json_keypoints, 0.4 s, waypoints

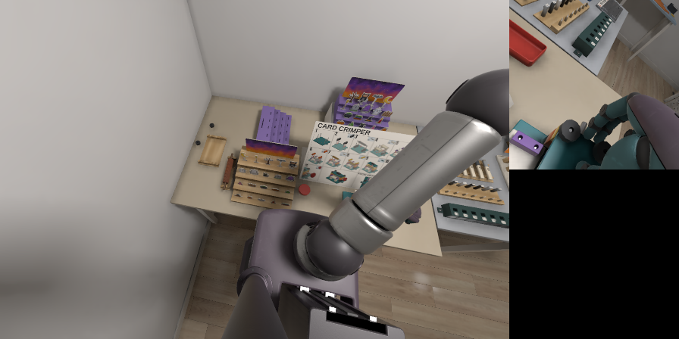R 284 -354 115, 0 0 -100, 1 -100 0, 26, tips 16 27 125, 24 67 125, 7 69 126, -10 40 66, -21 39 60. Base. Camera 4 165 880, 42 8 -90, 19 -98 0
{"arm": {"points": [283.3, -353.2, 234.7, 283.4, -330.3, 114.7, 283.8, -376.7, 114.8], "thumb": [15.9, 26.6, 124.6], "index": [23.6, 66.9, 125.5], "middle": [6.9, 69.3, 125.8], "ring": [-10.1, 40.1, 66.1], "little": [-21.2, 39.3, 59.7]}, "base": [0.0, 0.0, 0.000]}

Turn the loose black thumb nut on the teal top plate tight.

{"arm": {"points": [248.3, -373.6, 234.6, 248.4, -350.8, 114.6, 248.6, -396.1, 114.6], "thumb": [15.2, 26.3, 124.6], "index": [23.2, 67.1, 125.4], "middle": [6.4, 66.3, 125.2], "ring": [-10.2, 40.2, 66.3], "little": [-21.5, 39.2, 59.7]}, "base": [0.3, -0.7, 0.000]}
